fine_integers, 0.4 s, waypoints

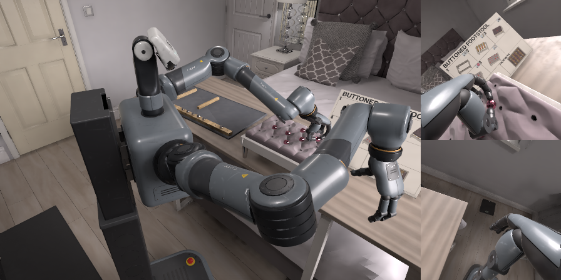R 515 -393 243, 2 45 -89, 0 -89 -45, 96, tips 17 -13 122, 29 102 125, 6 107 124, -18 107 121. L 651 -55 164, 1 1 -100, -100 -7 -1, 7, tips 17 -30 106, 25 -62 108, 6 -45 64, -13 -42 57. Base. Camera -55 -713 767, 31 77 -56, 92 -38 -2
51486,-39291,24335,-26773,98,-191,9600,1733,-1307,12183,2864,10193,12479,560,10681,12441,-1798,10687,12071,65116,-5503,16386,-22935,21293,-12,666,1697,-3028,10648,2532,-6175,10823,560,-4513,6372,-1350,-4228,5681,0,0,0

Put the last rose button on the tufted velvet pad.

51449,-39316,24332,-26771,98,-193,9600,1699,-1264,12175,2919,10515,12292,560,10684,12436,-1750,10694,12066,65092,-5634,16264,-22936,21277,-60,0,1844,-3552,10438,2533,-5489,10506,560,-4522,6374,-1339,-4232,5673,1,2,3
